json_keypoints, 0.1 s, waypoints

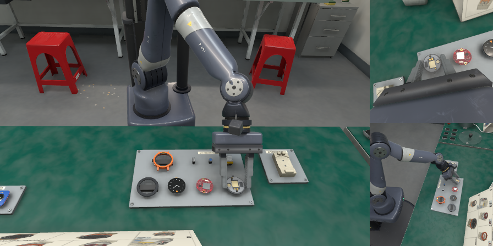R 578 164 30, 65 -10 -75, -15 -99 0, 47. Camera 861 -35 513, -71 16 -68, 19 98 4
{"arm": {"points": [500.0, 175.9, 120.5, 583.1, 196.9, 30.1, 573.2, 130.7, 30.4]}}

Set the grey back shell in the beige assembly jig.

{"arm": {"points": [500.0, 175.8, 135.5, 582.8, 194.6, 45.2, 573.5, 133.0, 45.3]}}
